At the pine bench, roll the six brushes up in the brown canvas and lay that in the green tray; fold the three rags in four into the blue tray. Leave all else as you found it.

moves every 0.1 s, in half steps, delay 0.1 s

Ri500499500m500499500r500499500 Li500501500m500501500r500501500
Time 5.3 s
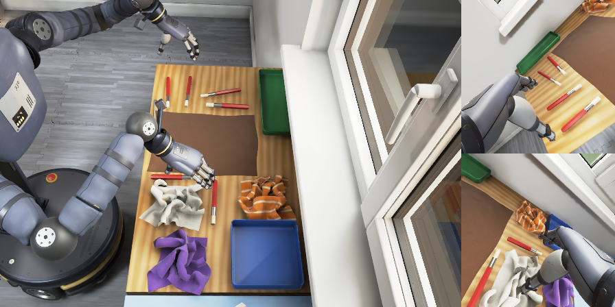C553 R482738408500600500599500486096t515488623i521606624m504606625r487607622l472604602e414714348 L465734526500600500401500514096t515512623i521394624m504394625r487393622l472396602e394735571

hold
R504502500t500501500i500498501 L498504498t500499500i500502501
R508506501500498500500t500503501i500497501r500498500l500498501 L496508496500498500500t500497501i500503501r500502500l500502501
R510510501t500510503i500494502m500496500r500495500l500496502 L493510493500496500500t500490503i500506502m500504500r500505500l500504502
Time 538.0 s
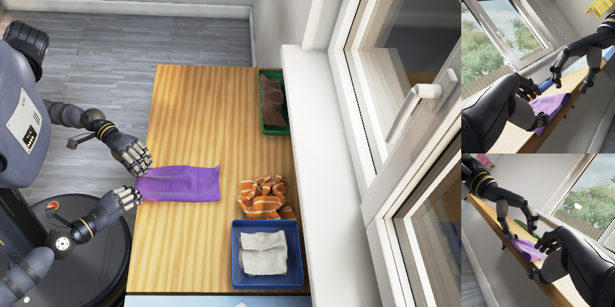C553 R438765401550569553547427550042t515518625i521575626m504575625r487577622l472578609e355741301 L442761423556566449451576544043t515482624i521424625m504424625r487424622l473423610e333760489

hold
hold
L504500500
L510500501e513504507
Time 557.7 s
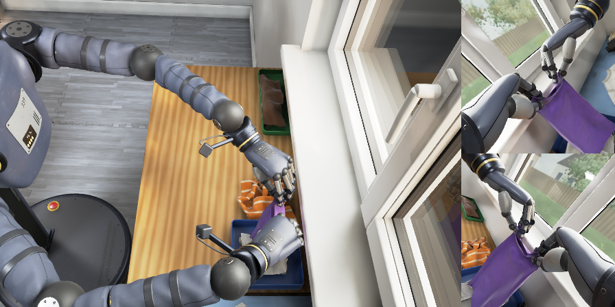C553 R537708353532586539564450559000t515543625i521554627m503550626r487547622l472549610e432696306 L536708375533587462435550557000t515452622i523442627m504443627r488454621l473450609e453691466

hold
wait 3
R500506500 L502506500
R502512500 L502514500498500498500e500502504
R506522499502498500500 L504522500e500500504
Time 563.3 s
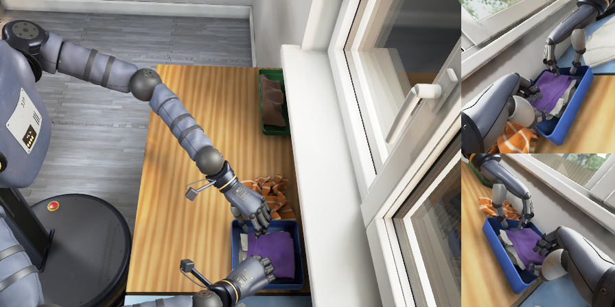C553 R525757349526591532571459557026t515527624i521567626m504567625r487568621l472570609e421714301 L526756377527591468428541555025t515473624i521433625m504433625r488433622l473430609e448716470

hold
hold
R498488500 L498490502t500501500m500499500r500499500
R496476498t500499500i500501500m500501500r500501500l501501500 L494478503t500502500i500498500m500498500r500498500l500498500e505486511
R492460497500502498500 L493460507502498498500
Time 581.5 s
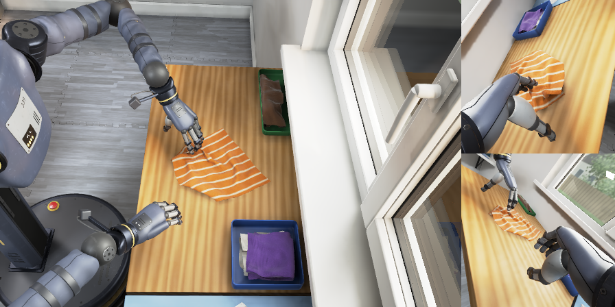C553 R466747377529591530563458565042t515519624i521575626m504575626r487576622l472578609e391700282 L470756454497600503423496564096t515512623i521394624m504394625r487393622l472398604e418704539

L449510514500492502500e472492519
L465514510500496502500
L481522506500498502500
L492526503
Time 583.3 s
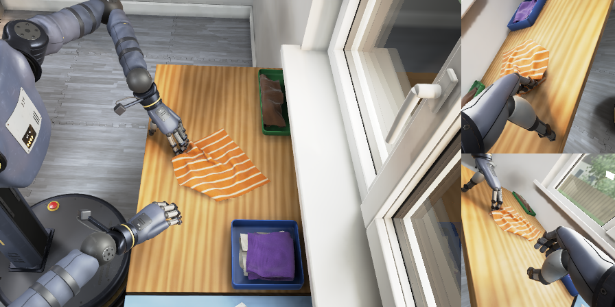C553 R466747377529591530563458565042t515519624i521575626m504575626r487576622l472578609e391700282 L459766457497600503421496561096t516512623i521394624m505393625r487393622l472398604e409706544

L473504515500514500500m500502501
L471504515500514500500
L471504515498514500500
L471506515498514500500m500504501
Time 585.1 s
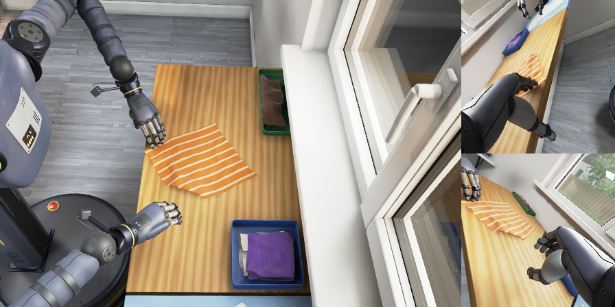C553 R466747377529591530563458565042t515519624i521575626m504575626r487576622l472578609e391700282 L442769466510598486442517580096t515512623i521394624m504395625r487393622l472398604e384697555

R498504516500504500500r500501500 L502482502500502500500m500499500
R496510533502508498500 L504472504502504502500
R493516549502512498500t500499500i500501500m500501500l500501500 L513470509502508502500t500497501i500501501m500501500r500506500l500502501
R493518563502516498500 L524472515504512502500t500494502i500503501m500502500r500504500l500499499
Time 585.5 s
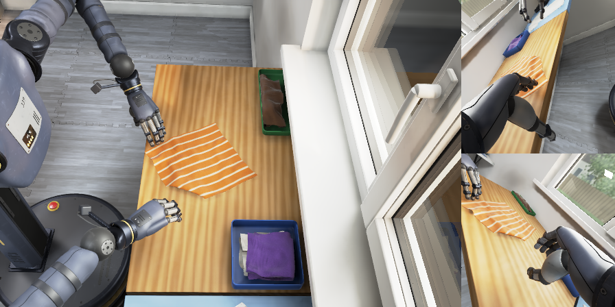C553 R466748380530591530565458563042t515519624i521575626m504575626r487576622l472578609e394704283 L443765466509599486443517581096t515512623i521394624m504394625r487393622l472398604e383695555

R494518573502518496500m500501500r500501500l500501500 L537478522506516503500t500498501i500501501m500501500r500501500
R494520575502520496500t500499500 L549482529509522505500t500492502i500504501m500503500
R494520575502520496500t500499500i500501500m500501500l500501500 L554484532509526507500t499498500i500499500m501500500r500501500l499498499
R492518575502518496500e539588576 L556484532509526505500t499500500i500501500m500502500
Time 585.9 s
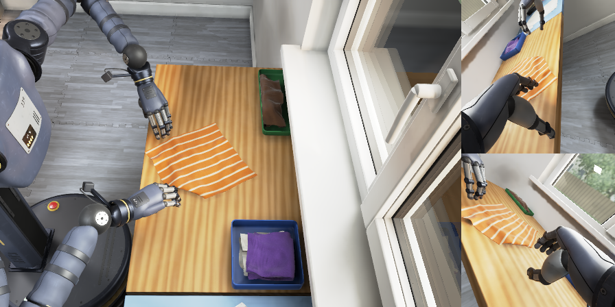C553 R465752395536590527572455553044t515518624i521576626m504576626r487577622l472579610e402722293 L450760471506599490453511588096t516508624i521398625m504396625r487396622l473400605e386695554

R488518574502520498500t500499500r500501500l500501500e535582585 L556484532508526503500t500501500i500501500m500501500r500503500l499499500
R482518570500522500500 L554484532510526503500t500493501i500506501m500502500
R475516569498524502500t500499500i500501500m500501500l500501500 L556486530510528503500t500499500i500502500m500499500r500503500l500501500
R469512568498526502500 L557492524508528503500t500491501i500505501m500503500
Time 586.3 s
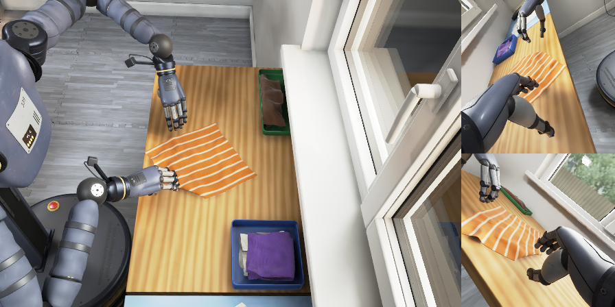C553 R462756412541589522579454541045t515517624i521577626m504577626r487578621l472580610e410741312 L462757479501600496472504596091t515505625i521400626m504398625r487399622l472400605e396696552

R467510568498528504500t500499500r500501500 L562496517508526501500t500502499i500501500
R465510568496528504500e504552626 L566502513506526499500t500501499m500505500r500502500l500501501e567506465
R463510566496528504500t500499500i500501500m500501500l500501500e500540625 L568506511504528500500t500502499i500501499m500505500r500504500l500502502
R465510566499530506500e489532622 L570508510506528499500t500498500i499500500m500501500r500503500
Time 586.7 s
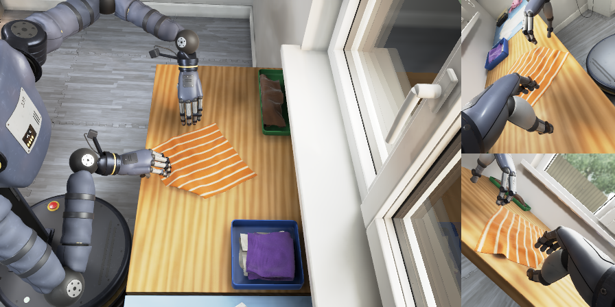C553 R455759426542590512587457524047t515516624i521578626m504578626r487579621l472580610e411756339 L476756483499600502493498600085t515502625i521404626m504401625r487401622l473401605e410699545

R465512566499528506500t500499500r500501500e483524621 L569506508506528499500t500486501i500506501m500503500r500503500l500503501
R465510566498528504500e484510612 L569506508506528499500t500497500i500501500m500501500
R466512560498526504500e491500598 L563508507504526500500t500490501i500506501m500504500r500503500l500502501
R473512551500522504500e496492577 L551512506504520498500t500505499i500498499
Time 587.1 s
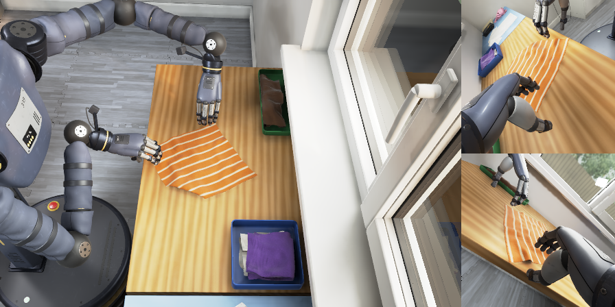C553 R447761441540592502592460505048t515515624i521578626m504579626r487579621l472581610e408761365 L491757485500600505515495599074t515494625i521407626m504404625r487405622l473405607e426700534

R482516536500514504500t500499500i500501500l501501500e497494549 L535518506504514498500t500496500i500501500
R490520517500506502500e496498521 L519520504t501485499i500506500m500504500
R496524504500502500500 L506524501502502500500t500501500i500499500m500501500
R500524500 L502524500t500509499i500499499
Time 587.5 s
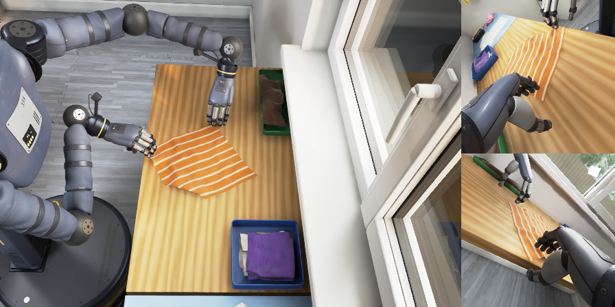C553 R443765449538593497592462494049t515515624i521579626m504579626r487579621l473582610e407760377 L499761487501600507526493596067t515490625i521409626m504407625r487407622l473406607e434702525

R500520500 L500520500
R500514500 L500514500i500499499
R500508500 L500508500
hold
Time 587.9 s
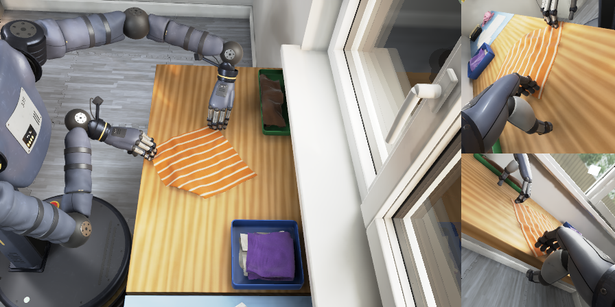C553 R443769449538593497592462493050t515514624i521579626m504579626r487579621l473582610e406761375 L500765487501600507526493596076t515498624i521408625m504408625r487407622l473406607e434704523

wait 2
R500502500 L500504500
Lm499499500
Rm501501500 L496504502
R502504498500496502500 L493504507500496500500
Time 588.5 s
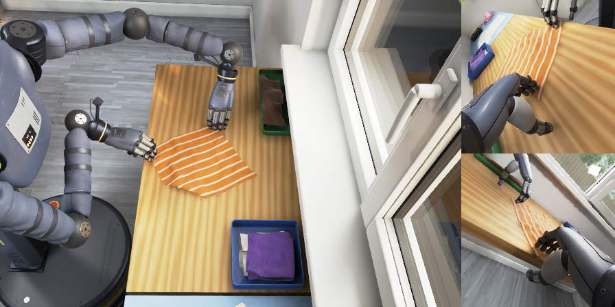C553 R443769449538592497592462494050t515514624i521579626m504579626r487579621l473582610e406761375 L499766487501600507526493596076t515499624i521407625m504408625r487407622l473406607e434704523

R502504496500490502500 L486504516500490500500
R500504496500486500500 L479504524502486500500
R499504494500484500500 L475504529502482500500m501500501
R499504492500482502500m500499500 L471506531500480500500
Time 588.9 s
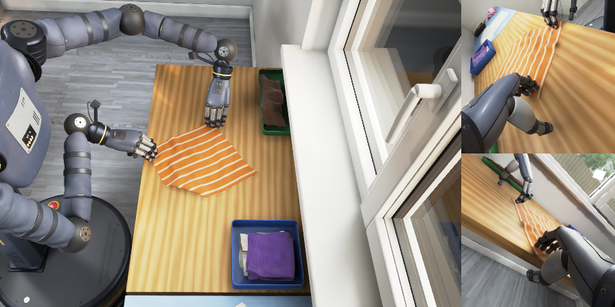C553 R443770448538592500592462501051t515514624i521580626m505580625r487579621l473582610e406761372 L496766490501600507518493598077t515499624i521407625m503406625r487407622l473406607e430704528

R499504494500480502500m499499500 L467506532500480500500
R499504494500480502500 L465506532502480500500
R499504494500480502500 L463506530502480502500m501502500
R501506492500480502500m500498500 L463504530500480502500m501503500
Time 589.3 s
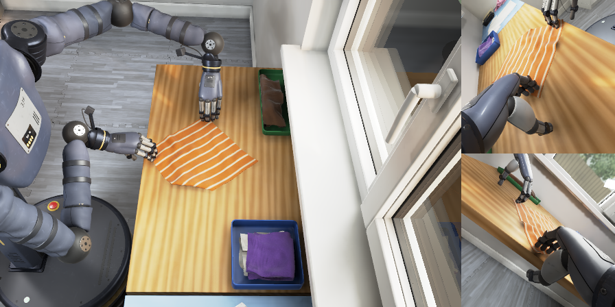C553 R442770447537593506591462514051t515514624i521580626m504581625r487579621l473582610e408761365 L489765496501600507503493600078t515499624i521407625m503405625r487407622l473406607e420703538

R501504492500480502500 L463504528500480502500
R501504494500480502500i499499499 L460504524502480502500
R501504494500480502500 L460504522502480502500m501502501
R501504492500480502500m500498501 L458504523500480502500
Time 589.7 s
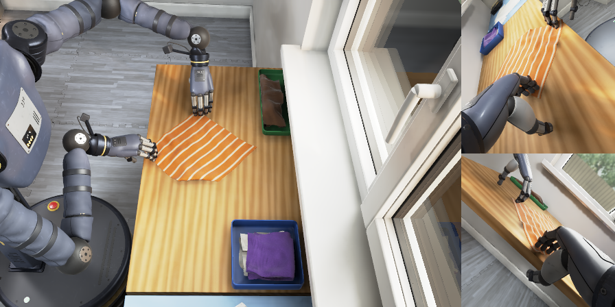C553 R442770446536593512588462528050t515514624i521579625m504580625r487579621l473582610e410760357 L481766502500600507488493599077t515499624i521407625m504407625r487407622l473406607e410702545

R501504494500480502500 L458504521500480500500
R501506494500480502500i501500501 L458504519502480500500
R501506494500478502500 L456504517502480502500
R501506494498478502500 L456506517500480502500m500501500
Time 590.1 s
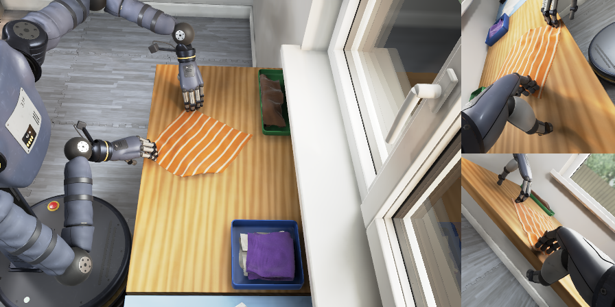C553 R442770444534592517583462541050t515514624i521579625m503580625r487579621l473582610e412758349 L472765506499600507473493596077t515499624i521407625m505408626r487407622l473406607e398699551

R502506496498480502500m501498501 L455506515500480502500
R502506496500480502500 L455504515500480502500
R501506494500480502500 L455504511500480502500m500501500
R501506494500480502500 L455504509500480502500m499501500
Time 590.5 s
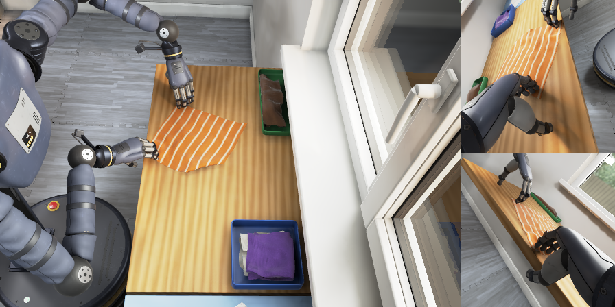C553 R443770443531592522576462553050t515514624i521579626m504579626r487579621l473582610e415754342 L463766509498600506459494591077t515499624i521407625m505408625r487407622l473406607e387695554

R502504496500480502500 L454504507500480502500
R502504496498480502500 L454504507500480502500t500499500i500501500
R504504496498480502500 L454504505500482502500m500501501
R504504496500480502500m500498500 L456504505498482500500i500502500r500503500l500502501
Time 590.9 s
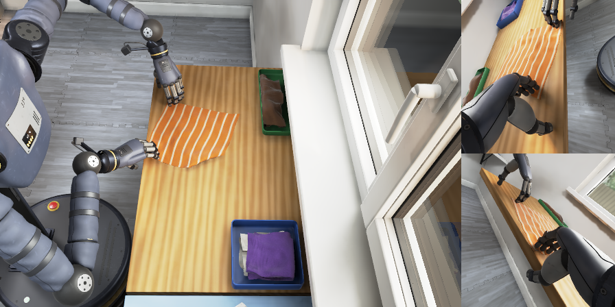C553 R443769442528592526567462564050t515514624i521579626m504579626r487579621l473582610e418750335 L453766510497600506446494584076t515499624i521408625m503408625r487407622l473406607e376690556

R502504496500482502500 L460506502494484499500t500499500i500501500r500501500l500501500
R502504498498484502500 L464508500491486495500i500501500m501500500r500503500l500502501
R502504498498488502500m501498499 L468510500487486489500t500494501i500504501m501502500r500506500l500505501
R502504498500488502500 L472512499482488486500t500496500i500503500m501503500r500503500l499501500
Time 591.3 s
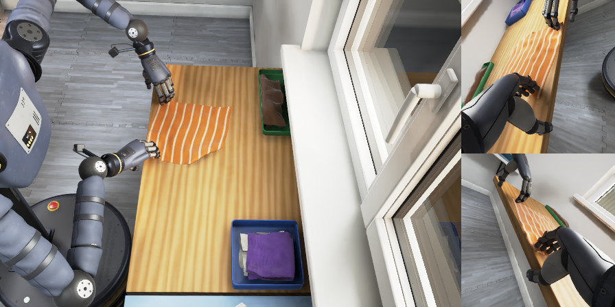C553 R443769442524593529558462572050t515514624i521579626m504579626r487579621l473582610e421745330 L445766510501600500436501577075t515498624i521409625m504408625r487410622l473409609e367685556

R502504498500490502500m500499500 L474510499478490484500t500494500i500504500m500502500r500504500l499503500
R502504500500490502500m500499500 L478510500480492482500t500487500i500507500m500504500
R500504500 L484508502484492486500t500499500i500502500m500501500
R500504498498496502500 L490506501489494491500t499504500i500498500m500503500r500498500l500498500
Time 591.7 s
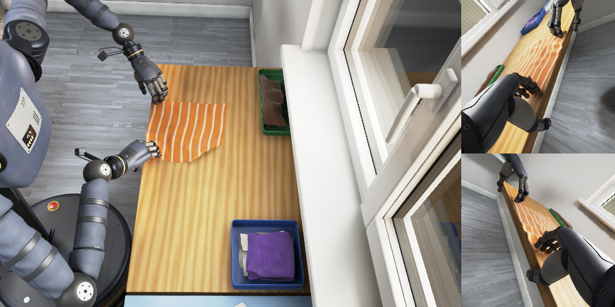C553 R444770442522592531553462576050t515514624i521579626m504579625r487579621l473582610e422742327 L441768509514598486432520571059t516487625i521416625m504411625r487414622l472413609e358681555

Rm500500501
hold
R500504500
hold
L500498500t500501500r500501500l500501500
